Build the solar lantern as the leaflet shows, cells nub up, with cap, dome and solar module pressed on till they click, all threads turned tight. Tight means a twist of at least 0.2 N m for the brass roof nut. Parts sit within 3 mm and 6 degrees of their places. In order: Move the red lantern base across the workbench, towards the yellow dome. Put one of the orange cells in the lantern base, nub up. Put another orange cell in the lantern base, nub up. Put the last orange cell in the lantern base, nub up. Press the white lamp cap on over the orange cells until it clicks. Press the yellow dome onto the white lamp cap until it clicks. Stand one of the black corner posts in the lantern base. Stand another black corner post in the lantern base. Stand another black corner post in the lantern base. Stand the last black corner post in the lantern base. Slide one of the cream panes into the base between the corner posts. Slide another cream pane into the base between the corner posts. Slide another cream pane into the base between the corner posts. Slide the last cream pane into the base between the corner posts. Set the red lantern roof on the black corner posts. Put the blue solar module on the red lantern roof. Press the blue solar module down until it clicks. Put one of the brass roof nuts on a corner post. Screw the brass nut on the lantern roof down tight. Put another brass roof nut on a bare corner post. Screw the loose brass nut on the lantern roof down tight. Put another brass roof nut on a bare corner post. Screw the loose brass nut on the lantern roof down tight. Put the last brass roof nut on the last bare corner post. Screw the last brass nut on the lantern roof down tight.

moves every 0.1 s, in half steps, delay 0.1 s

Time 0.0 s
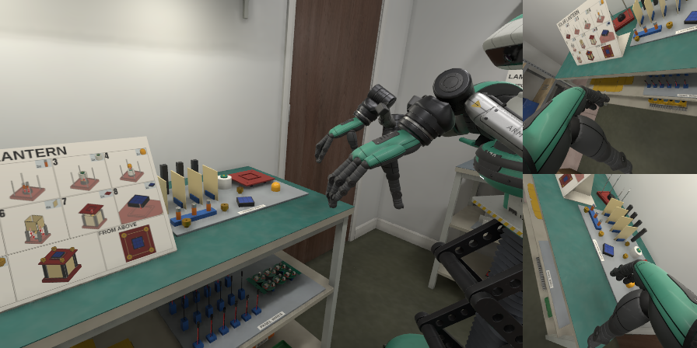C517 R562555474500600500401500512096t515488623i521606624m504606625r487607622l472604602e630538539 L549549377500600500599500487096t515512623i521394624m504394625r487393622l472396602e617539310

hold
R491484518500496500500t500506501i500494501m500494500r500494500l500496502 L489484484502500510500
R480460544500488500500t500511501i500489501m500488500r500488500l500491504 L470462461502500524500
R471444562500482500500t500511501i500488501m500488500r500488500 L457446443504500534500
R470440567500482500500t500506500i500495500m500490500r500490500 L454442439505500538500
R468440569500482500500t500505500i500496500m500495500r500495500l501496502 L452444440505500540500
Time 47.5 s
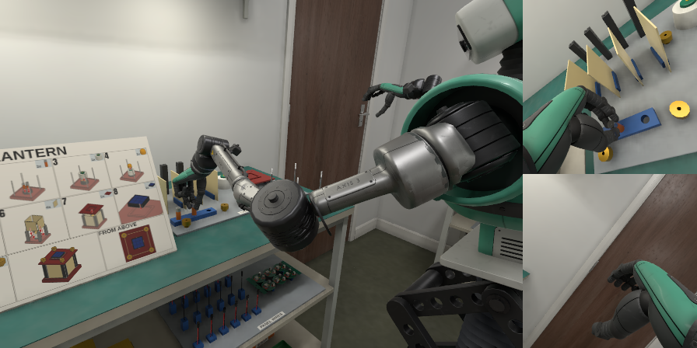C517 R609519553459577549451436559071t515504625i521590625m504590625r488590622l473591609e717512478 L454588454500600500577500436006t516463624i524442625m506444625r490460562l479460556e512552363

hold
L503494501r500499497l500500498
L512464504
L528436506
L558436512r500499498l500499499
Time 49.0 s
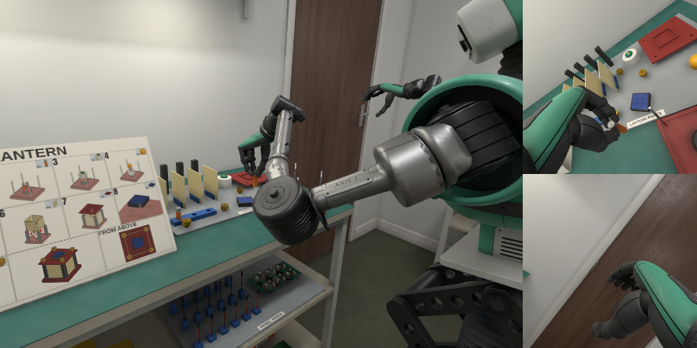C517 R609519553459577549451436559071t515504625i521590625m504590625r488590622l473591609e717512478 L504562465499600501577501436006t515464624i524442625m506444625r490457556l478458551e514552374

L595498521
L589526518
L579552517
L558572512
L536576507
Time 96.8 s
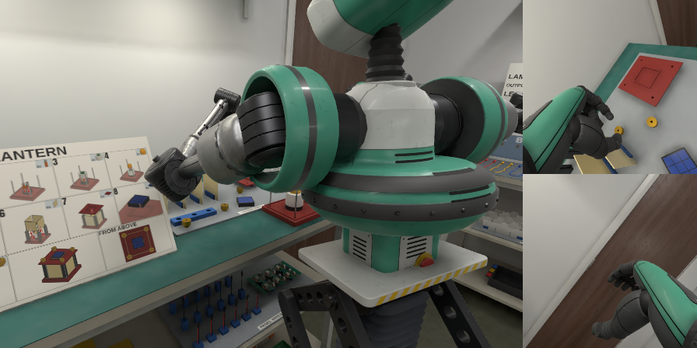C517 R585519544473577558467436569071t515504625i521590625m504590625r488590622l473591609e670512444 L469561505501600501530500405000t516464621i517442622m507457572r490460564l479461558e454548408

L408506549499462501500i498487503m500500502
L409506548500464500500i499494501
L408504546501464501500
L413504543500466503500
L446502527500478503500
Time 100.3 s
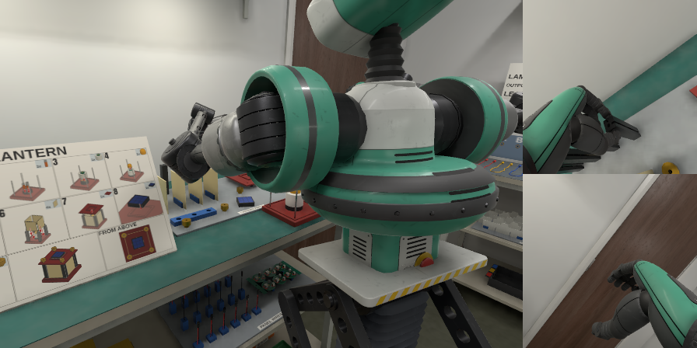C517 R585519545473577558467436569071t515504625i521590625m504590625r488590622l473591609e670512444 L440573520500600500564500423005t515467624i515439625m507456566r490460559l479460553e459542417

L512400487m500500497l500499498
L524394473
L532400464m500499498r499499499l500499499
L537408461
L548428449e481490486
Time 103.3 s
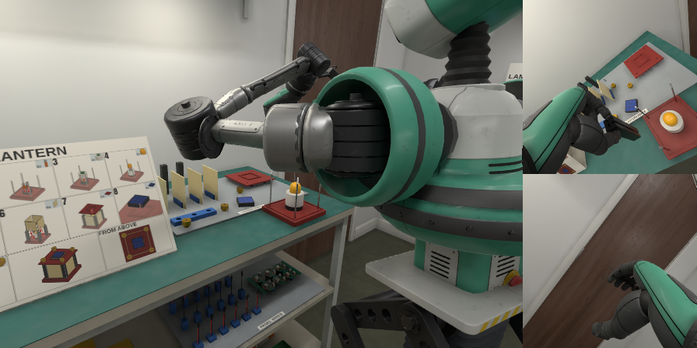C517 R619519532473577558468436569071t515504625i521590625m504590625r488590622l473591609e703512432 L520534456500600500564500423006t516467624i515439625m507455563r490457556l478458551e473521389

B482482500
B489489499
hold
hold
hold
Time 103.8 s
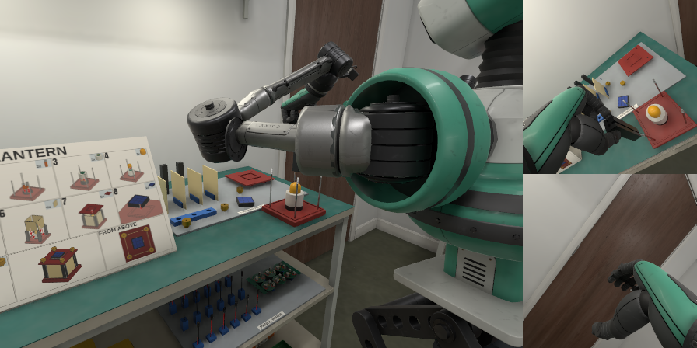C517 R626519530473577558468436569071t515504625i521590625m504590625r488590622l473591609e710512429 L527534453500600500564500423006t516467624i515439625m507455563r490457556l478458551e480521387

hold
hold
hold
hold
hold
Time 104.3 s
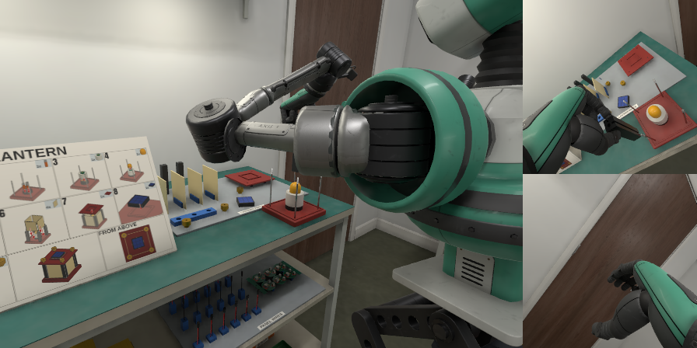C517 R626519530473577558468436569071t515504625i521590625m504590625r488590622l473591609e710512429 L527534453500600500564500423006t516467624i515439625m507455563r490457556l478458551e480521387

L507516504503502500500e497496495
L513528506504502501500e495492493
L510522504504502501500e497494495
L504506501
hold
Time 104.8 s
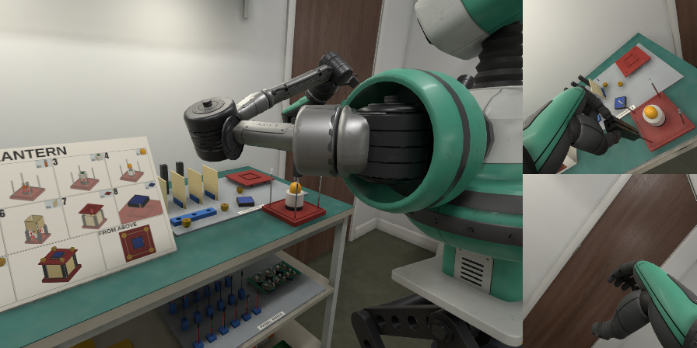C517 R626519530473577558468436569071t515504625i521590625m504590625r488590622l473591609e710512429 L529538455499600503563503422006t516467624i515439625m507455563r490457556l478458551e480520385

hold
Lt502473489
hold
L503500500500498500500e499488499
L503502500e498480496
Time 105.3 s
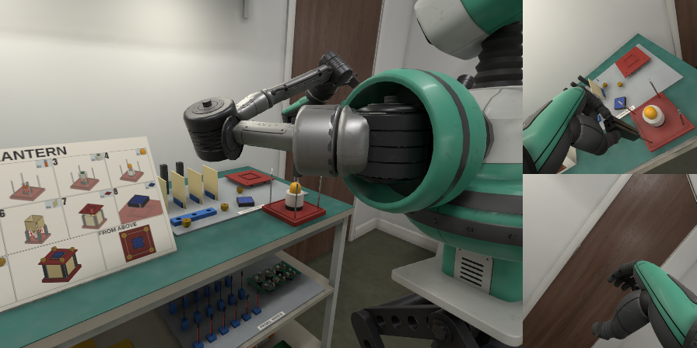C517 R625519530473577558468436569071t515504625i521590625m504590625r488590622l473591609e710512429 L529539455499600503563502423006t515467624i515439625m507455563r490457556l478458551e479519385

L500504500e497484495
L500508500e495490493
L499510499e497492495
L500506500e497492495
L501506499e497492495
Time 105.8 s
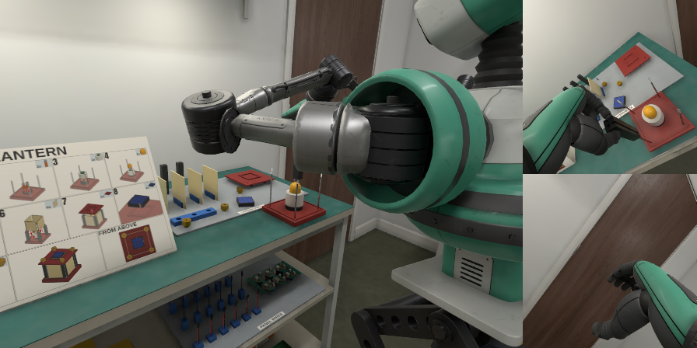C517 R625519530473577558467436569071t515504625i521590625m504590625r488590622l473591609e710512429 L529540455499600503564502423006t515467624i515439625m507455563r490457556l478458551e479516384

L501504499e498492496
hold
hold
hold
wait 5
L500526500
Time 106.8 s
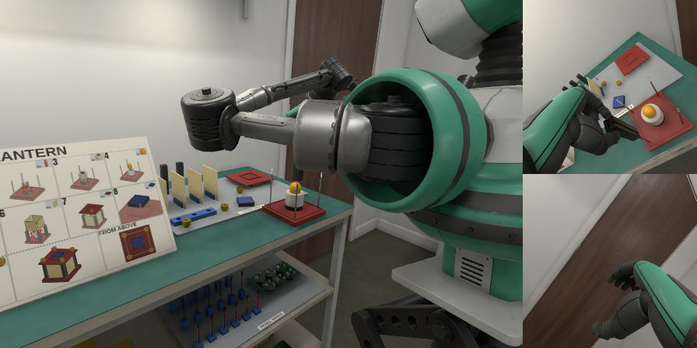C517 R625519530473577558468436569071t515504625i521590625m504590625r488590622l473591609e710512429 L529541455499600503563503423006t515467624i515439625m507455563r490457556l478458551e478515383

L500554500
L501568499
L500566500503500500500
L500566500t504473489
L500564500e498522490
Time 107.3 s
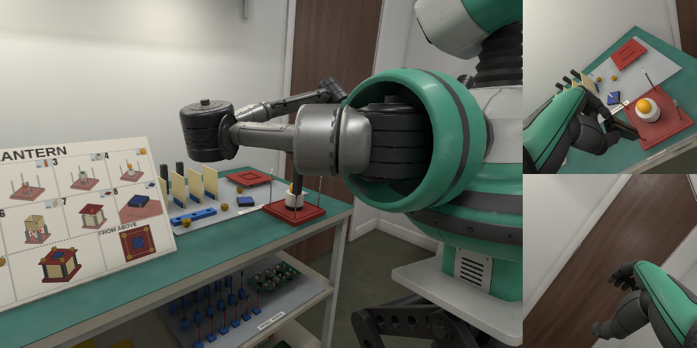C517 R625519530473577558467436569071t515504625i521590625m504590625r488590622l473591609e710512429 L529556455499600504563503423006t515467624i515439625m507455563r490457556l478458551e478523381

L500564500e499520492
L500560500e501524493
L500540500e501518496
Le499504499
hold
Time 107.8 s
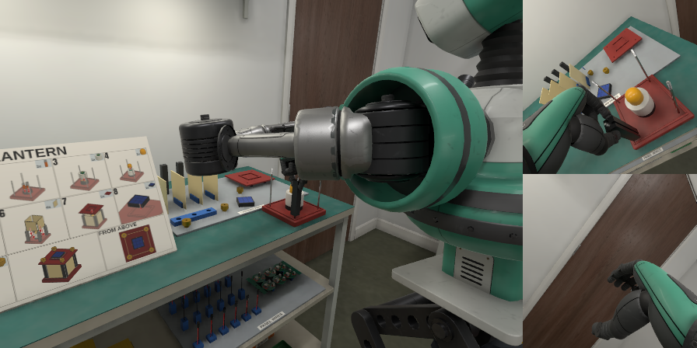C517 R625519530473577558467436569071t515504625i521590625m504590625r488590622l473591609e710512429 L529570455500600504563503423006t515467624i515439625m507455563r490457556l478458551e478527380

hold
hold
hold
L500500500
L500502503501500501500
L500508503
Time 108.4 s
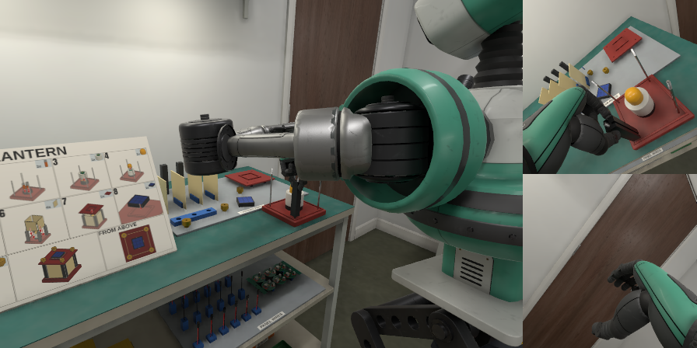C517 R625519530473577558468436569071t515504625i521590625m504590625r488590622l473591609e710512429 L529570455500600504563503423006t515467624i515439625m507455563r490457556l478458551e478527380

L499512501
L499510499497500500500
L498504496
hold
hold
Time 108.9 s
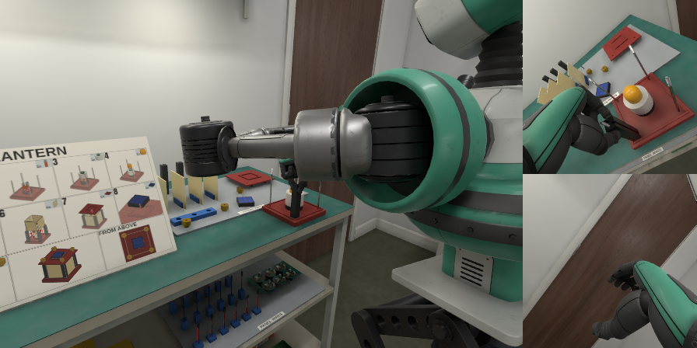C517 R626519530473577558468436569071t515504625i521590625m504590625r488590622l473591609e710512429 L529572455499600503563503423006t515467624i515439625m507455563r490457556l478458551e478527380

hold
hold
L501500499t503479493i504521492
Lt501493498i501507498
Lt500501500i500499500
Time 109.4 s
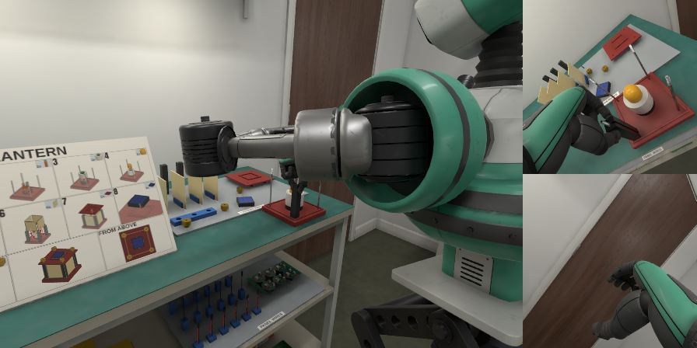C517 R625519530473577558468436569071t515504625i521590625m504590625r488590622l473591609e710512429 L529572455499600503563503423006t515468624i516439625m507455563r490457556l478458551e478528380

Lt500501500i499499500
Lt500502500i500499500
Lt500502500i500499500
Lt500506500i500495500m500500502r500501501l500501501
Lt500506500i500493499r500501502l500500503
Li500495499m500501507r500502506l500501504
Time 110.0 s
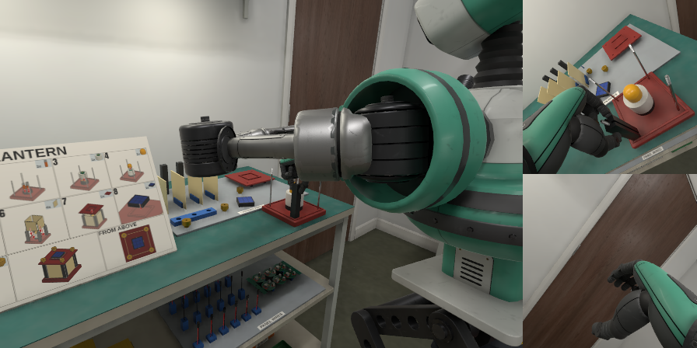C517 R625519530473577558468436569071t515504625i521590625m504590625r488590622l473591609e710512429 L529572454499600503563503423016t515474624i515432625m507455564r490458557l478459552e478528380

Li500498500m500500506r500501504l501503504
Lm499500506r500501506l501502505
Lm499500505r500501505l501501503
Li500501500m500500502
Lm500500502l500500502
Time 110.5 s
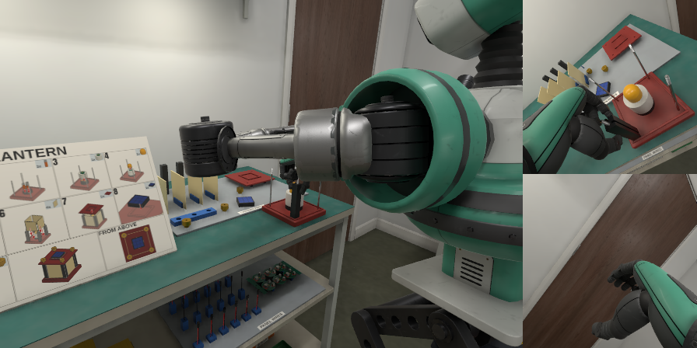C517 R625519530473577558468436569071t515504625i521590625m504590625r488590622l473591609e710512429 L529572454499600503563503423018t515476624i515430625m506456572r490460564l479461558e478528380

Lm500500502r500500501
L500492500t500501500i500499500
L499456501
L493420502
L468428512499500499500
L438460522
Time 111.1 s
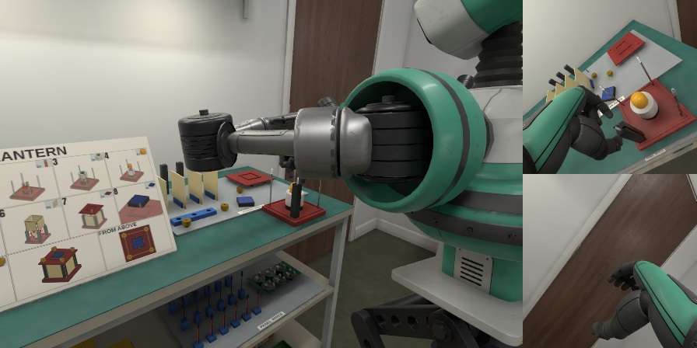C517 R626519530473577558468436569071t515504625i521590625m504590625r488590622l473591609e710512429 L526560455499600503563503423020t515477624i515429625m506456574r490460566l478461560e477523379

L414496531e483490458
L404518533e485496457
L403528534500498500500
L406532534
L404530535
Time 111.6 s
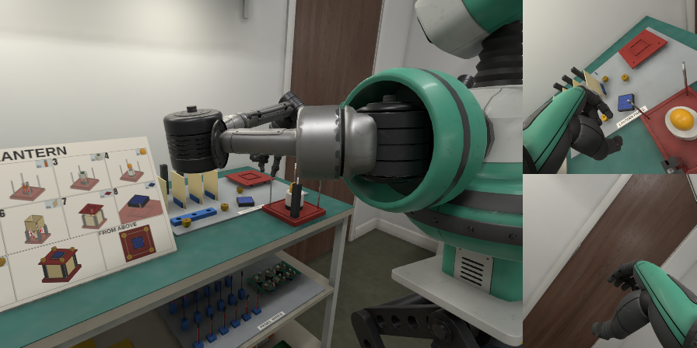C517 R625519530473577558467436569071t515504625i521590625m504590625r488590622l473591609e710512429 L505563463500600501564501423020t515477624i515429625m506456575r490460566l478461560e474522372

L410528532500500500500
L442518518
L479508506
hold
hold
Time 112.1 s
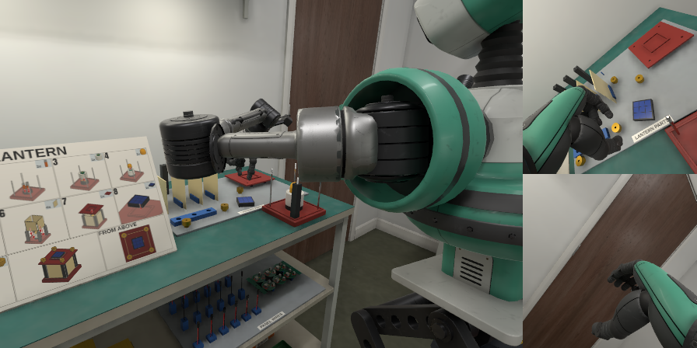C517 R625519530473577558467436569071t515504625i521590625m504590625r488590622l473591609e710512429 L490567469500600501564501423020t515477624i515429625m506456575r490460566l478461560e473524369

hold
L500500500
B502500500
B507502500
B515504500
B522505500
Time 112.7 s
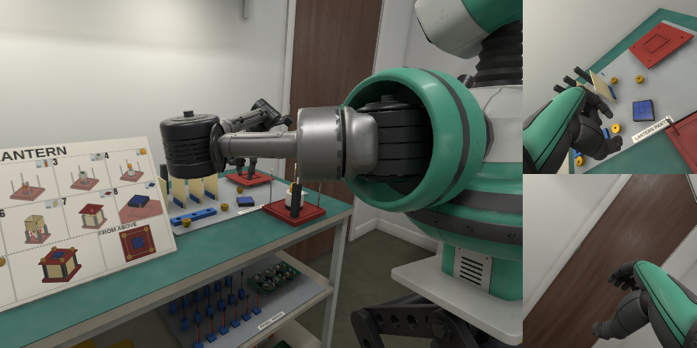C517 R625518531473576559468435569071t515504625i521590625m504590625r488590622l473591609e708512432 L490567470499600502564502423020t515477624i515429625m506456575r490460566l478461560e471524371

B529507500
B534509500
B537509500
B537509501
B537509501
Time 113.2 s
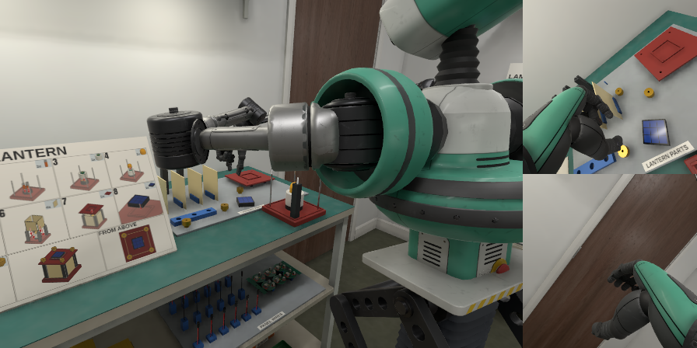C517 R615519543473577558467436569071t515504625i521590625m504590625r488590622l473591609e699512443 L480567482500600501564501423020t515477624i515429625m506456575r490460566l478461560e463524382

B534509500
B530507500
B524506500
B517504500
B508502500
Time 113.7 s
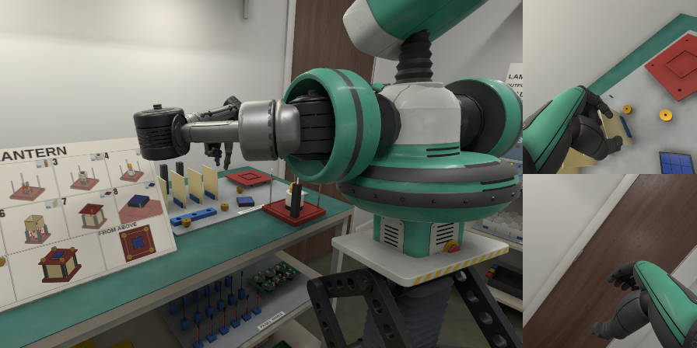C517 R603519557473577558467436569071t515504625i521590625m504590625r488590622l473591609e688512456 L469568496500600501564501423020t515477624i515429625m506456575r490460566l478461560e452524395

hold
hold
L468486509
L431482527
L410484535
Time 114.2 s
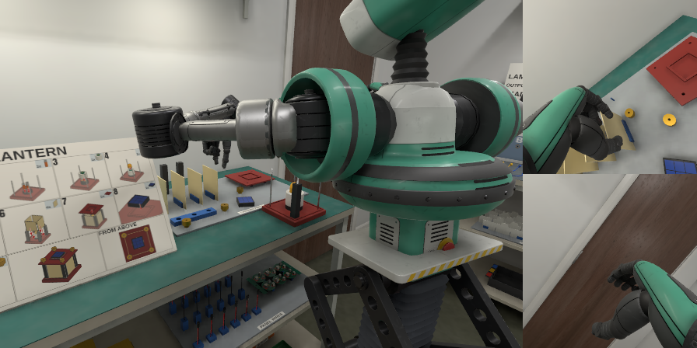C517 R603519558473577558467436569071t515504625i521590625m504590625r488590622l473591609e687512458 L463566498499600501564501423020t515477624i515429625m506456575r490460566l478461560e451524397

L407490532
L405490531
L408490531
L408492534500498500500
L414494530
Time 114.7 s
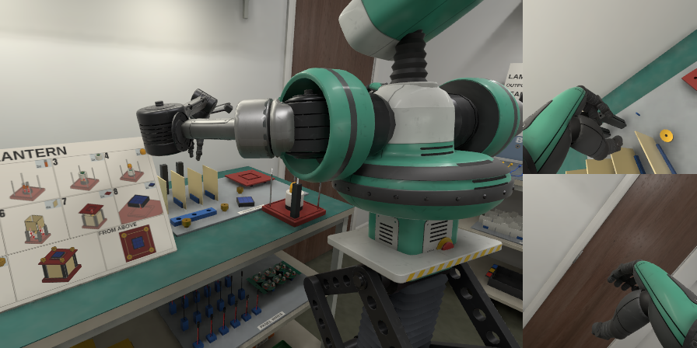C517 R603519558473577558467436569071t515504625i521590625m504590625r488590622l473591609e687512458 L439563507500600500564500423020t515477624i515429625m506456575r490460566l478461560e453523403

L445498520
hold
hold
hold
L496510496e497496495
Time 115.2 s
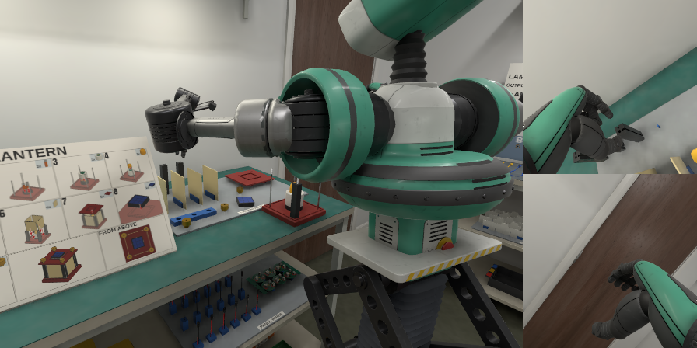C517 R603519558473577558467436569071t515504625i521590625m504590625r488590622l473591609e687512458 L430563511500600500565500424020t515477624i515429625m506456575r490460566l478461560e454523407

L491524495500502503500
L491532495
L497536497
L499538499
L500538500
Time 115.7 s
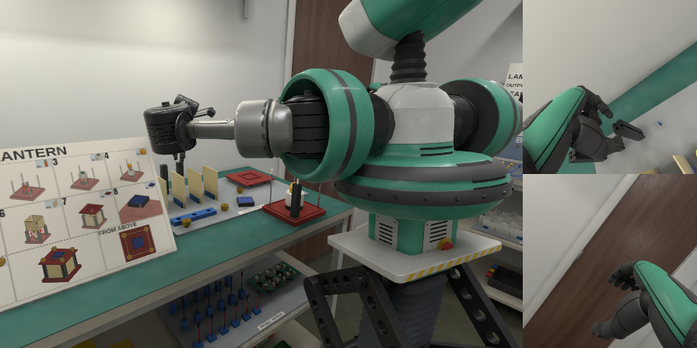C517 R602519558473577558467436569071t515504625i521590625m504590625r488590622l473591609e687512458 L428569510499600500564501423020t515477624i515429625m506456575r490460566l478461560e453524405

L500524500
hold
hold
Lt500498500i499503500
Lt500495500i499505500
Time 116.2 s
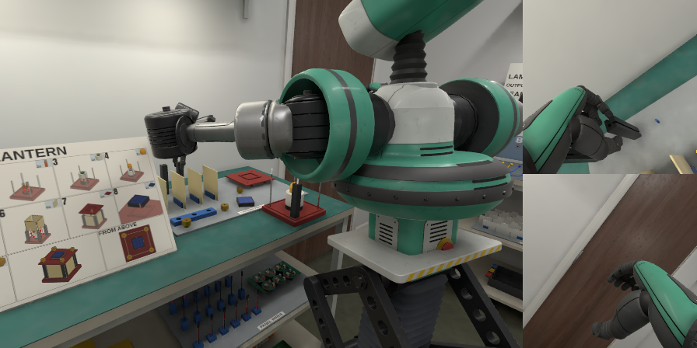C517 R602519558473577558467436569071t515504625i521590625m504590625r488590622l473591609e687512458 L428574510499600500564501423020t515477624i515429625m506456575r490460566l478461560e454526405

Li500505500
Lt500496500i500506500
Lt500497500i501506500
Lt500497500i500506500
Lt500496500i501506500
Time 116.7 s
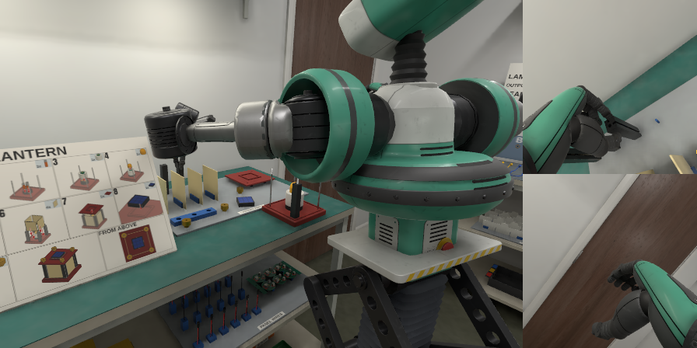C517 R602519558473577558467436569071t515504625i521590625m504590625r488590622l473591609e687512458 L428574510499600500564501423009t515471624i515438626m506456575r490460566l478461560e454526405

Lt500501500i500502499
Lt501490497i502511496m500500498r500500499l501500499
Lt502479493i503521492m500500497r500500497l501500497
Lt503471489i505526488
Lm500500497r500500497l501500497
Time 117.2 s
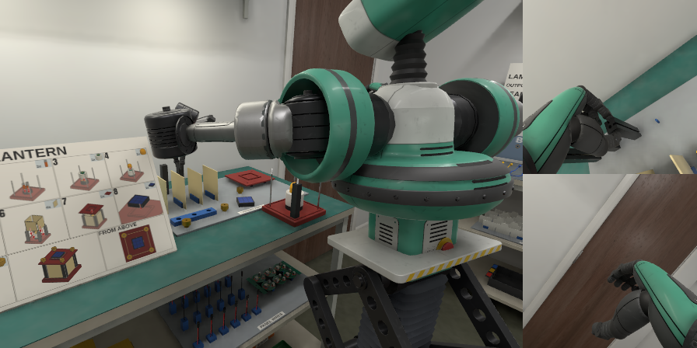C517 R602519558473577558467436569071t515504625i521590625m504590625r488590622l473591609e687512458 L428574510499600500564501423007t515470624i516441625m506456572r490460564l479461557e454526405

Lt503472489i505526488m500500497r500500497l501500497
Lm500500497
Lm500500497r500500497l500500498
L500492500m500500497r500500497l500500498
L504458498500502500500
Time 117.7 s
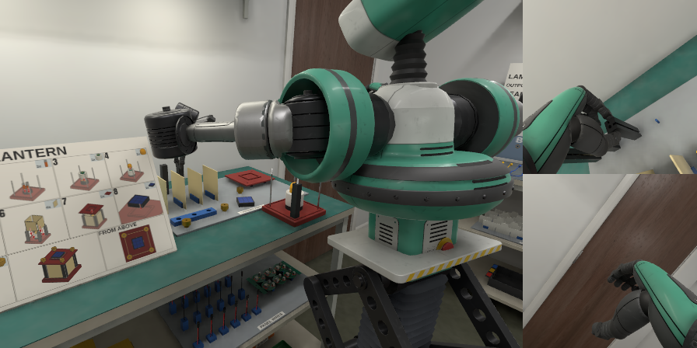C517 R602519558473577558467436569071t515504625i521590625m504590625r488590622l473591609e687512458 L428574510499600500564501423006t515469624i516441625m506456568r490460559l479461554e454526405

L514420494500506500500m500500497r500499498l500499498
L535404485500518500500
L553408477499528499500e488468471
L564414474499534499500m500499497r499499499l500499499e488468468
L565418472500534497500
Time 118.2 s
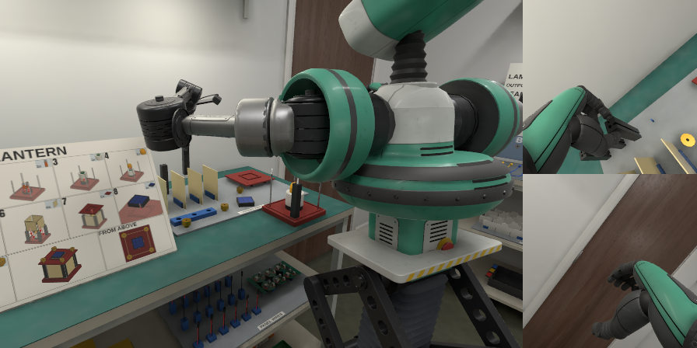C517 R603519558473577558467436569071t515504625i521590625m504590625r488590622l473591609e687512458 L436554507499600500552501415006t515469624i516441625m506456565r490459557l479460552e452521401

L562438472499536499500
L559458475500536500500t504472489r500499499l500499499
L564478474500536500500
L569486470500536497500
L570490469499536499500
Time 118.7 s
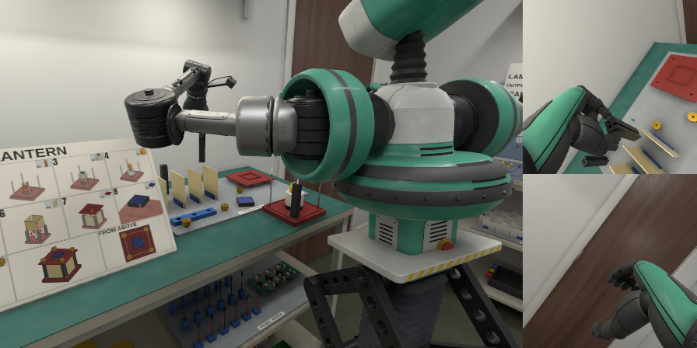C517 R602519558473577558467436569071t515504625i521590625m504590625r488590622l473591609e687512458 L455542499499600501520501402007t515469624i516441625m506455562r490458556l478458551e449517393

L568490472499536499500
L566492473499536499500
L566492473500538497500
L566490471500538497500
L566490471499536499500
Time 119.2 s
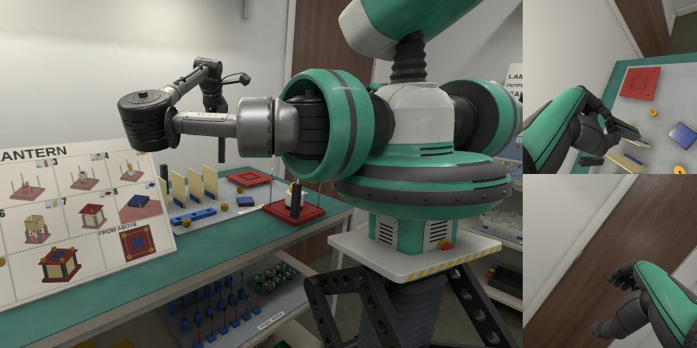C517 R602519558473577558467436569071t515504625i521590625m504590625r488590622l473591609e687512458 L472540491499600501486501401007t515469624i516441625m506455562r490458556l478458551e449518388

L566490471499536499500
L566490473500536500500e500494497
L566490473500536500500
L568490472499536499500
L566492471499536499500
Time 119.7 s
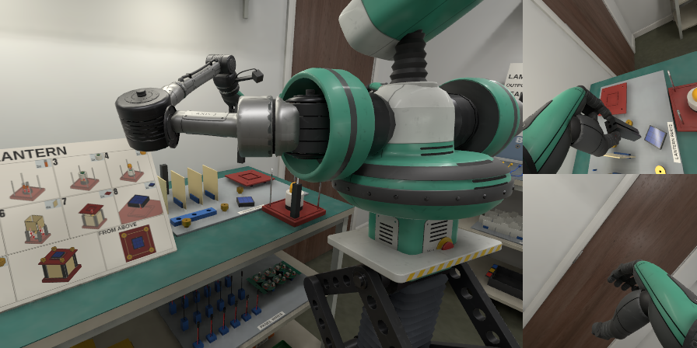C517 R602519558473577558467436569071t515504625i521590625m504590625r488590622l473591609e687512458 L488538484499600501458500409007t515469624i516441625m506455562r490458556l478458551e449517388

L565490472499536499500
L569490470499536499500
L572492470499536499500
L565498472500534500500
L553504477500530500500
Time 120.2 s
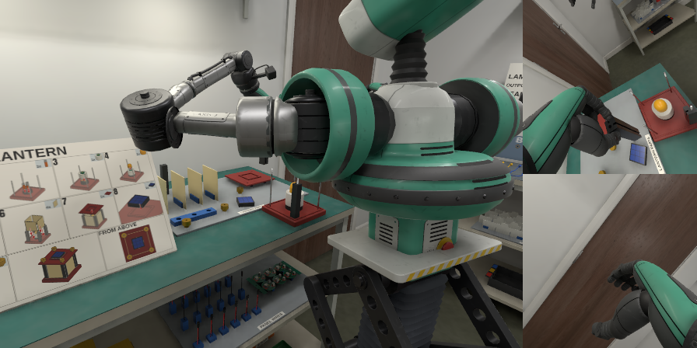C517 R602519558473577558467436569071t515504625i521590625m504590625r488590622l473591609e687512458 L506536477499600500431500428007t515469624i516441625m506455562r490458556l478458551e449518392

L530504487499518499500
hold
hold
L500498500501500499500
Lt505472489i504525489r500499500
